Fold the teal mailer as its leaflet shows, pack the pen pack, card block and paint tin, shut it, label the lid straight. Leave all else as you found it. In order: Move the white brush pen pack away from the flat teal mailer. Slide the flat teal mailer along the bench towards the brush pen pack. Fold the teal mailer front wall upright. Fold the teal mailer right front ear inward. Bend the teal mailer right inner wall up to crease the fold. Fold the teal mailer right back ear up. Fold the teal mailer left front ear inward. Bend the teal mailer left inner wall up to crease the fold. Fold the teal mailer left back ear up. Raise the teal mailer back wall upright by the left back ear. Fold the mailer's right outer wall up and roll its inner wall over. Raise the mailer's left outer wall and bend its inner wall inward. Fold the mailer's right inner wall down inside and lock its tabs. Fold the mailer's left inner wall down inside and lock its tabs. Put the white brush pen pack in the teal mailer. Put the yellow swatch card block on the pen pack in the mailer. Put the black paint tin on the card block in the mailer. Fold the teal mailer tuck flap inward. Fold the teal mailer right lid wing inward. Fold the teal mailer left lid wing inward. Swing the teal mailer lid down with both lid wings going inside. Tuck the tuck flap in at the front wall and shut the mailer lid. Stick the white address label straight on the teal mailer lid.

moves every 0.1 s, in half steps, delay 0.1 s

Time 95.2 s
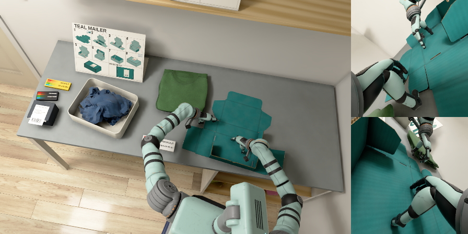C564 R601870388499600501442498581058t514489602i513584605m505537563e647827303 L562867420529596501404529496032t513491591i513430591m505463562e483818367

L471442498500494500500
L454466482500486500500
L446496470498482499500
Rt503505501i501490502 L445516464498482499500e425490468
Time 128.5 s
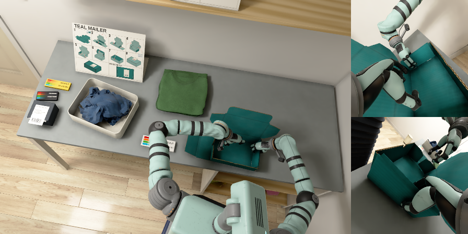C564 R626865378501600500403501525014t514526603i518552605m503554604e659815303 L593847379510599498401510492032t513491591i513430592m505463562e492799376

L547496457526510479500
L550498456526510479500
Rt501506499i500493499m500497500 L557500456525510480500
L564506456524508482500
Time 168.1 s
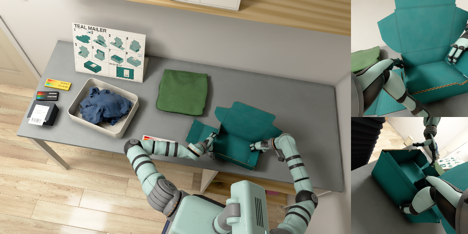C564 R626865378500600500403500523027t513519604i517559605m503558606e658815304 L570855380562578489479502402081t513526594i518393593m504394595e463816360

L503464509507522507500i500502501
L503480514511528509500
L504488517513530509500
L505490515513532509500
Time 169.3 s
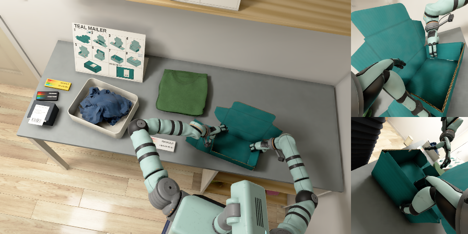C564 R626865378500600500403500523027t513519604i517560606m503558606e658815304 L571849389534592479422515439081t513525594i518396594m504395596e470786372

L504496512512532510500e554430516
L504494517515530510500
L505494515515530510500
L503496509513532509500
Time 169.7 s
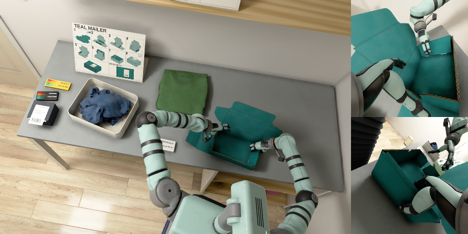C564 R626865378500600500403500523027t513519604i517560606m503558606e658815304 L572848394522596483409514461081t513525594i518396594m504395596e479773375

L503496509513532509500
L502496511513532509500
L503496509513532509500
L505496510513532509500
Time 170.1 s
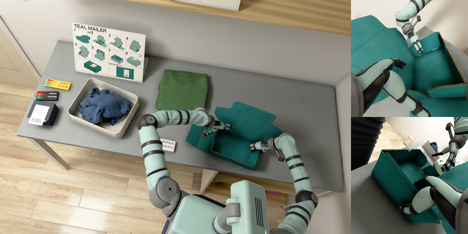C564 R626865378500600500403500523027t513519604i517560606m503558606e658815303 L572848397512599488402510486081t513525594i518396594m504395596e480781376

L504496512513532509500
L504496512513530509500
L504496512513530509500
L503496509512526508500
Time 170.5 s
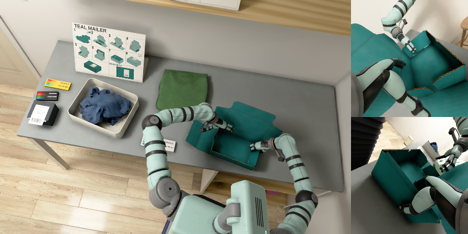C564 R626865378500600500403500523027t513519604i517560606m503558606e658815303 L573848400503600497401504511081t513525594i518396594m504395596e485784377

hold
L500496500502502501500
hold
hold
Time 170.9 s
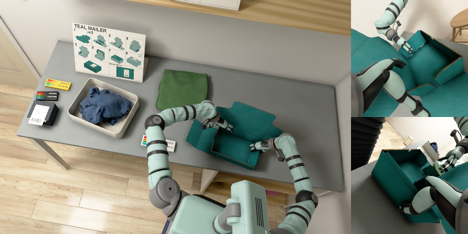C564 R626865378500600500403500523027t513519604i517560606m503558606e658815303 L574848402500600500402500520081t513525594i518396594m504395596e488785378

hold
Lt500498502i499503503m500511503
Lt500493505i497508506m500542500
Lt500489507i496513508m501561481
Lt499488507i496513507m501552467
Lt502491504
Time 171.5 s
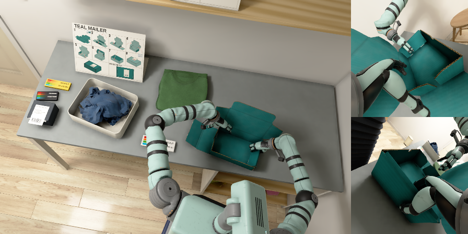C564 R626865378500600500403500523027t513519604i517560606m503558606e658815303 L574848402500600500402500520081t513520599i515403600m503436595e488785378

Lt500495502
Lm500502494
Lm500501495
L499504497t500491501i500504501
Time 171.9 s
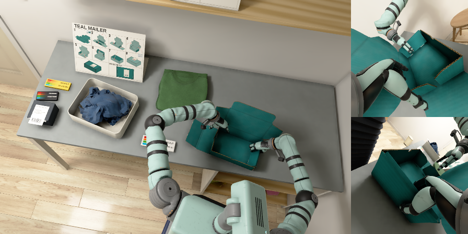C564 R626865378500600500403500523027t513519604i517560606m503558606e658815303 L574848402500600500402500520061t513511603i513411604m505463566e488785378

L499522497t500490499
L499536497i500504501
L499538497t500494494i500507497e512522500
L498540499t500496495e514522500
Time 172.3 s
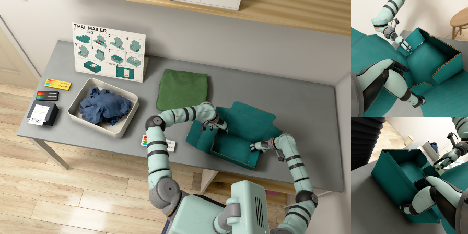C564 R626865378500600500403500523027t513519604i517560606m503558606e658815303 L574853401500600500402500520050t513501603i513415605m505463562e489788377

L499540497t500495493i500506494
L499532497t500494493i500504494
L499516497t500494493i500504494
Lt500495495i500504494
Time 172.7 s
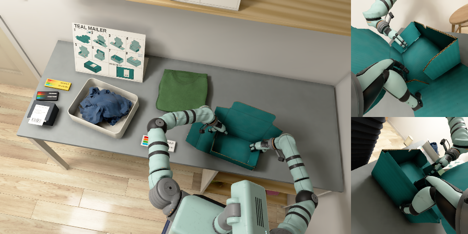C564 R626865378500600500403500523027t513519604i517560606m503558606e658815303 L574862401500600500402500520038t513495595i513425599m505463562e490793377

Lt500496497i500504494
Lt500496499i500504496
Lt500495500i500504498
Lt500495500i500504499
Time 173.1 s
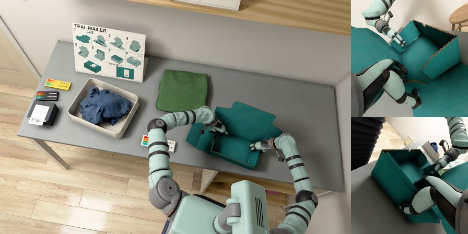C564 R626865378500600500403500523027t513519604i517560606m503558606e658815303 L574863401500600500402500520029t513489590i513430592m505463562e490793377

Li500504500
Li501505500
Lt500498500i500505500
Li501505500
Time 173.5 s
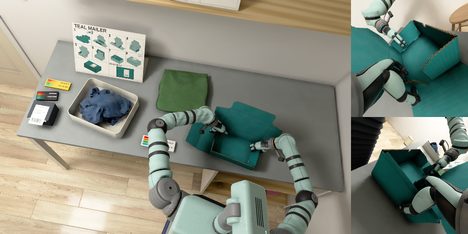C564 R626865378500600500403500523027t513519604i517560606m503558606e658815303 L574863401500600500402500520022t513484590i513435592m505463562e490793377

Li501505500
Lt501498500i501505500
Li501505500
Lt500497500i500505500
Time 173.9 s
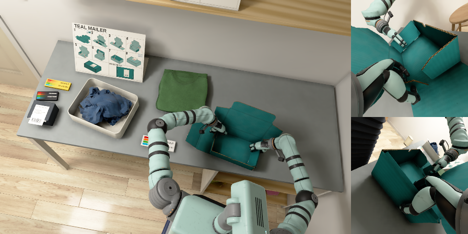C564 R626865378500600500403500523027t513519604i517560606m503558606e658815303 L574863402500600500402500520017t513482591i514442592m505463562e490793377

Lt500496500i500505500
Lt500501500i500505500
Li501505500
Li501505500
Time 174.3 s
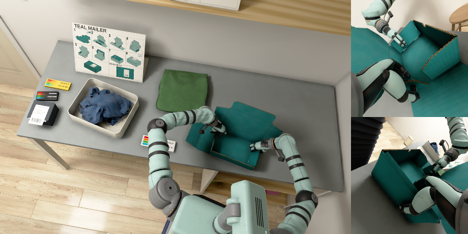C564 R626865378500600500403500523027t513519604i517560606m503558606e658815303 L574863401500600500402500520012t514480591i515447592m505463562e490793377

Li501505500
Li500505500
Li500505500
hold
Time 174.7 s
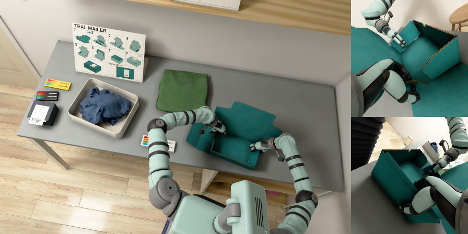C564 R626865378500600500403500523027t513519604i517560606m503558606e658815303 L574863402500600500402500520011t514482591i516453592m505463562e490793377

Lt501494499i501504498
Lt500497500i500503499
Li500501499
Lt500494498i501506497m500500499
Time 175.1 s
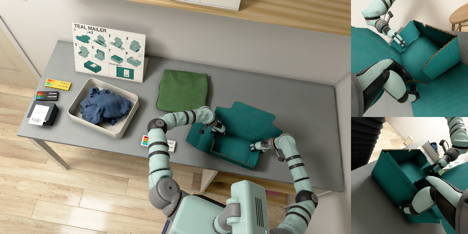C564 R626865378500600500403500523027t513519604i517560606m503558606e658815303 L574863401500600500402500520007t514479591i516457591m505463562e490793377

Lt501487494i502511492m501500497
Lt502484493i503513491
L498496499500500500500i502508494m500500497
Lt502483491i502512491
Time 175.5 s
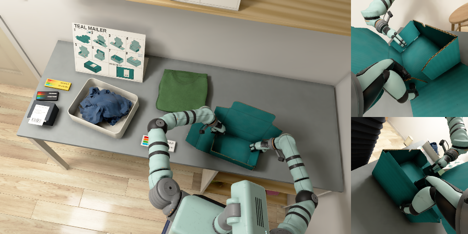C564 R626865378500600500403500523027t513520604i517560606m503558606e658815303 L574863401500600500402500520001t514475591i517463588m505461560e491793377

L498498499i503513491m500500497
L498502496i503513490
L497506493m500500498
L495508492
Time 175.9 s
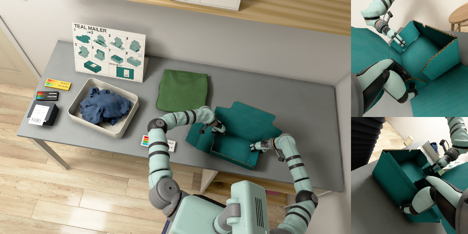C564 R626865378500600500403500523027t513520604i517560606m503558606e658815303 L574862401500600500402500520000t514474591i517462589m505461558e491793377

L495508492m500500498
L496510495
L496510495
L497512498
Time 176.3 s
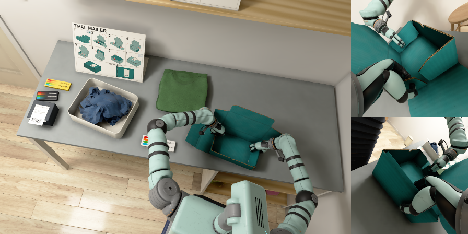C564 R626865378500600500403500523026t513520604i517560606m503558606e658815304 L573864400500600500402500520001t514474592i517462589m505460556e490793377

L498512499
Rt500500501 L498510499
hold
hold
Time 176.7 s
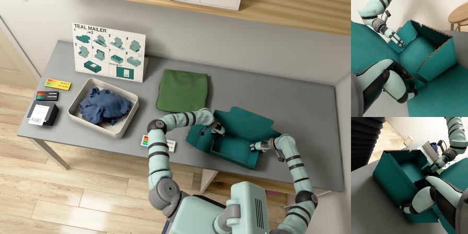C564 R626865378500600500403500523027t513520605i517560606m503558606e658815304 L573864400500600501402500520001t514474591i517462589m505460556e490794377

Rt500499500i501500500m501501500
R499498502500502500500t500504500i501499500m500499500
R501500506500516500500t500506500
R503502507500526500500i500499500
R506504502500518500500t500507498i499494499m500497499
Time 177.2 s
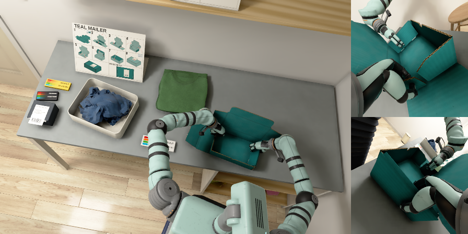C564 R626865378500600500405500531024t513522605i518560606m503559606e658815303 L573864400500600501402500520001t514474591i517462589m505460556e490794377

R508506498t501517494i499487496m501492497
R507506497t503525489i499481493m501489495
R507506497t503522490m500490496
Rt502520492i500488496m500493498
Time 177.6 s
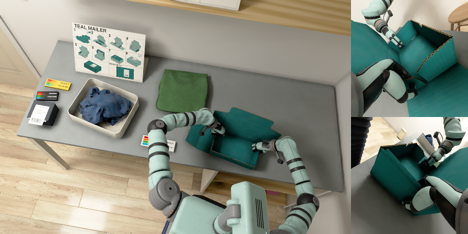C564 R628867378500600500407500536006t513532602i517550603m504551603e659816301 L573864400500600501402500520000t514474591i517462588m505460555e490794377

R498500499t502516493i500489496
Rt502517493i500487496m500493498
Rt502518492i499486495m500492497
hold
Rt502520491i499485494m501492497
hold
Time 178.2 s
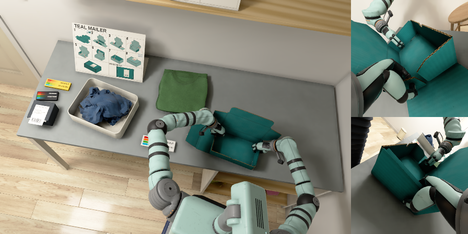C564 R628867378500600500407500536003t513533602i518549604m504550604e660816301 L573864400500600501402500520001t514474591i517462588m505460556e490794377

hold
L496506499t502488494i502509494m500501499
Rt502519492i498487494 L496504499t501496498i501503498m500500499
R498502499 L497500501t500501500i500499500m500500499
Rt502517492m500493497 L498496499t500502500m500501500
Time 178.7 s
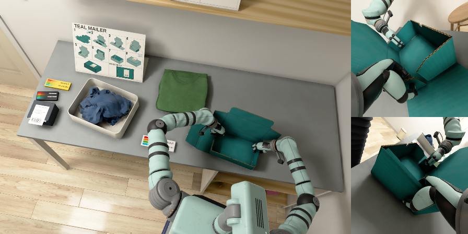C564 R628867378500600500407500536003t513533602i518549604m504550604e660816301 L573864400499600501402499520001t514474591i517462588m505460555e490794377

Ri499488495 L498494499t500502500i500498501m500501500
Rt501517493 L498486499t500503499i500497501
L499458497t500506500i499492502m500501501
L501430496t499510500i497483502m500500502
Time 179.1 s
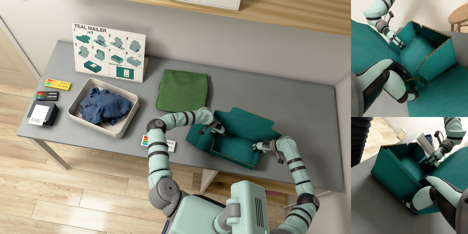C564 R628867378500600500407500536004t513533602i518549604m504550604e660816301 L573862400500600500402500520006t514478591i517460589m505460556e490793377

L505422492501500498500t499515498i497482501m500502504
L516428482502500494500t499514503i497480501m500502504e498460503
Rt502516494i499489496m499494498 L542456461506502487500t500509504i498484501e508476503
L565484440511500479500t500504503m500501503e517494504
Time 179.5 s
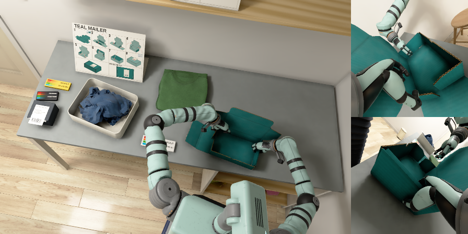C564 R628867378500600500407500536004t513533603i518549604m504550604e660816301 L576847397504600502402503520031t513493593i514438591m505462560e487784377

Rt502515494 L575496432514500475500t500499500m500501502e528500504
Rt501514494i499489496 L576498430514500475500t500497497
Rt501513495i500490496 L576500428512500474500t500496497
Rt501512495m501494497 L578502424512502474500e540542500
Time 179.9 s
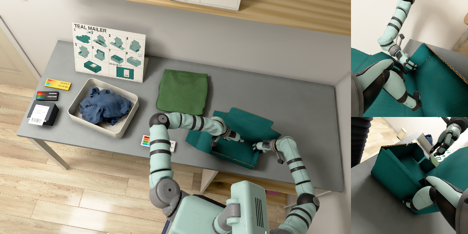C564 R628867378500600500407500536004t513533603i517550604m503550604e660816301 L593846383521597513404518521034t513493593i513430592m505463562e493781378

Rt501511495i500491496 L579504427514502475500
Rm501495498 L579506434513500477500
L577510448508500484500
Rt501515494i499489496m500494498 L572518459505500489500
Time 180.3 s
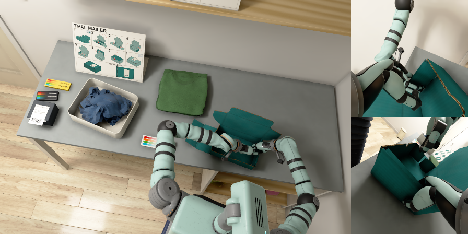C564 R628867378500600500407500536004t513533603i518549604m504550604e660816301 L611848368536591520408531524032t513491591i513430592m505463562e502797377

Rt502517493i499488495m500493497 L560526470
Rt502518493i499487495 L545532479
Rt502518492i499486494m500491496 L521534490
Rt502517493 L504532498
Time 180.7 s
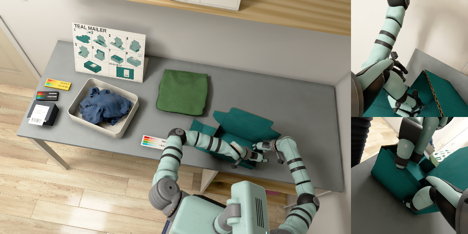C564 R628867378500600500407500536004t513533603i518550604m504550604e660816301 L624854363539589521409534525032t513491591i513430592m505463562e514808372

L498526499
Rt501515494i499487495m501492497 L498524499
Ri500488495m501493497 L498522499
Rt501514494 L498526499
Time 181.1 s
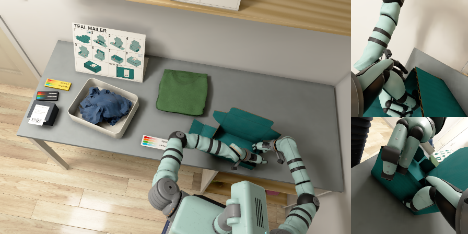C564 R628867378500600500407500536004t512533603i517549604m504550604e660816301 L624858363540589521410535525032t513491591i513430592m505462560e515812370

Rt501513495i500489496
Ri499490496 Lm500503505
Rt501512495 L496520499m500503506
Rm500494497 L496520499500498500500
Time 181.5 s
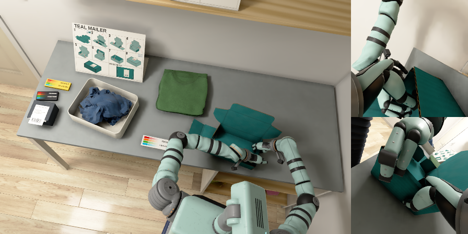C564 R628867378500600500407500536004t512533603i518549604m504550604e659816301 L624859363540589521409534525033t513491591i513430592m505461558e515812370

Lm500504507
hold
Rt502514495i499489496m500493497 Lm500504508
hold
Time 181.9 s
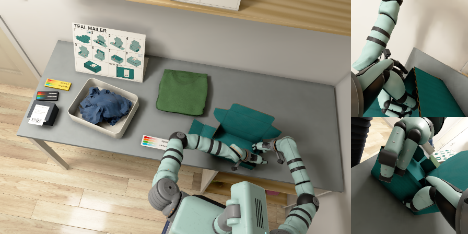C564 R628867378500600500407500536004t512533603i518550604m504550604e659816301 L624859363539589521409534525032t513491591i513430592m505462558e515812370

Rt501512496i499490496m500495498
R499506497t501508497i499492497m500496498 Lm501503508
R499510497t501506498i500493497
R501514498498500499500t501504499i500495498 Lm501503508
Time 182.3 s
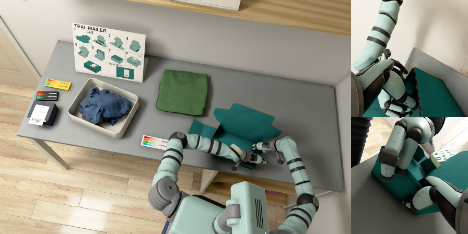C564 R628867378500600500407500536004t512533603i517550604m503550604e659816301 L624859363539589522409534525032t513491591i513430592m505464560e515812370

R501518498t501503499i500496499m500497499
R501520498i500497499m500498500 Lm500502508
R501516498t500503499i500498499
R501510498
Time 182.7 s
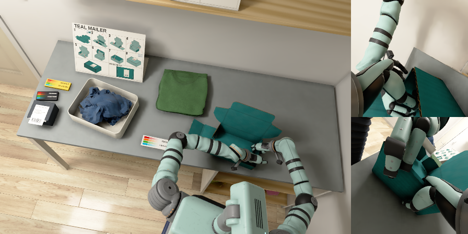C564 R628870378500600500407500536005t512531603i518549604m503550604e658817301 L624859363540589521409534525031t513491591i513430592m506464561e515812370

Rt500503500i500498500
Rm500499500 Lm499502508
Rt500503499i500499500
hold
hold
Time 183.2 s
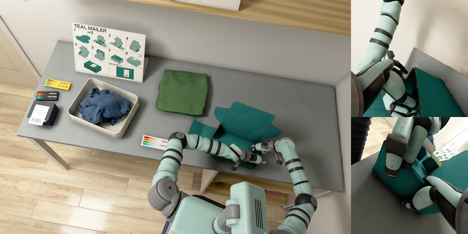C564 R628870378500600500407500536006t512531604i518549604m503550604e658818301 L624859362540589522409534525031t513491591i513430592m505465561e515812370

R503502499t500501500
R503500499t500500501i500500501m500500501
R501498498t500499500i500501500m500501500
R501500498t500498500i500501500m500502500 Lm501501508
Rt500497500i500502500m500502500
Rt500497500i500502500m500503500
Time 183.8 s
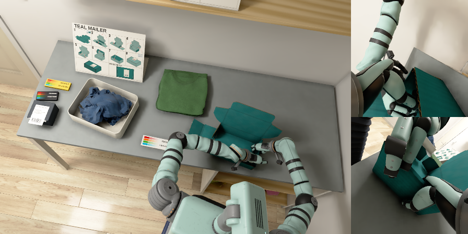C564 R628870378500600500407500536009t512530604i518551605m503551605e658818301 L624859362540589522409534525031t513491591i513430592m505465561e515812370

Ri500503500 Lm500501509
Rm500503500
Ri500502500 Lm500500509
L497520501
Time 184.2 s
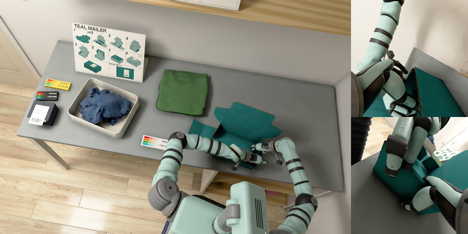C564 R628870378500600500407500536014t512527604i518553604m503554604e658818301 L624859363540589522409534525031t513491591i513430592m506465561e515812370

Rm500501500 L497496501
L492470505499500502500
L471456519494498506500
L441454528491496511500m499499496
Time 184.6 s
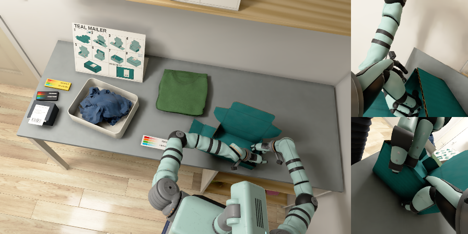C564 R628870378500600499407500536014t512527604i518553604m503555604e659818301 L623856363539590521409533525031t513491591i513430592m506465569e514810371

L421462537486496515500m499499493
Rm500499500 L412468543484496518500m500499494
L408470545482496520500
L408472545482496520500
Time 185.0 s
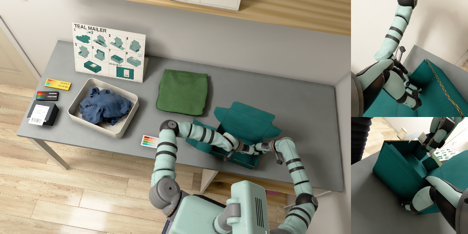C564 R628870378500600499407500536015t512527604i518554604m503555604e659818301 L607848371529595514405526519032t513491591i513430592m505464564e503793378

L410474546484496521500
L410474546485496519500
L410480546487494516500
L415490543491492513500
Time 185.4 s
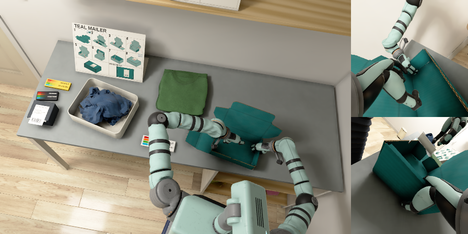C564 R628870378500600499407500536014t512527604i518554604m503554604e659818301 L587843381515599503402515513032t513491591i513430592m505464563e489778378

L448494526
L483496508498498503500
hold
hold
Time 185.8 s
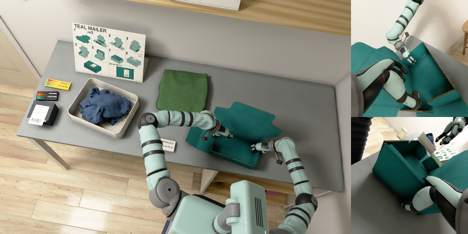C564 R628870378500600499407500536014t512527604i518553604m503554604e659818301 L575841388509600499401509509032t513491591i513430592m505464563e481777376

hold
Ri500500501 L499498497
R498496499t500492500i500508501m500506500
R496494499i500511502m500506501 L499498497
R493492500i500512501m500505501
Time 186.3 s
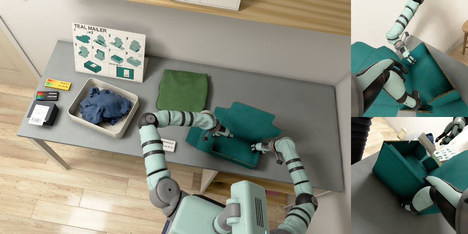C564 R628870378500600499407500536017t512525604i518555605m503555604e659817301 L575842387509600499401509509032t513491591i513430592m505464563e481777376

Rt501496501i500504500
Ri500498499m500501500
Ri500496499
Ri500497500
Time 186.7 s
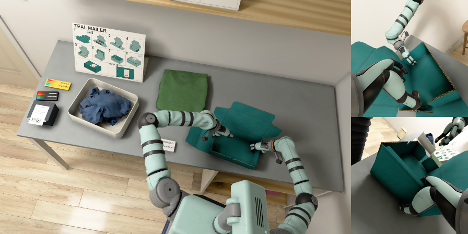C564 R627869379500600499407500536031t512518605i518564605m503560605e659817301 L575842387509600499401509509032t513491591i513430592m505464563e481777376

hold
hold
R506494499t500507499i500495500m500495500 L463498521501498503500
R511490498500498500500t500513500i500490500m500489500 L423500545500496507500e452498486
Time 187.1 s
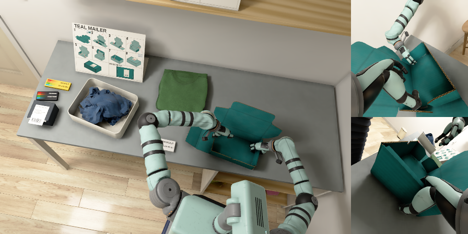C564 R627869379500600499407500536030t513518605i518561605m503560605e659817301 L574842388509600499401509508032t513491591i513430592m505464563e481777376

Rt500504499i500497500m501500500 L410504551502498508500e453498484
Rt501512497i500492498m501497499 L409506548502502508500
R499496497t500503500i500495500m501500500 L408510543501510510500
Rt500503499i500496499m500498500 L408514538501514510500
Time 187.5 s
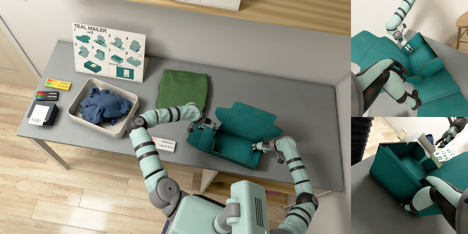C564 R629868379500600499406500535014t513528604i518553605m504555605e659817301 L554843400503600500400503509032t513491591i513430592m505464563e469777372

Rt501512496i499491497m500496499 L408514535502518508500
Rt503523489i499485493m500493496 L406516534502520508500
Rt503523489i499485493m500492497 L408516535502520511500e487506491
Rt503521490i499484493m500493498 L408518535502520511500e495506497
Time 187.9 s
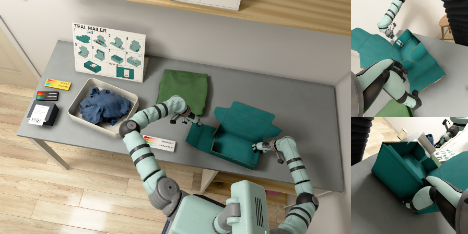C564 R629868378500600499406500535004t513533602i518550604m504551603e659817301 L533847408497600501403496523032t513491591i513430592m505464563e462780368

Rt502520491 L415528531502518508500e498514499
Ri499483493m500493497 L428544527502514508500
L453560517501508506500
L477568506
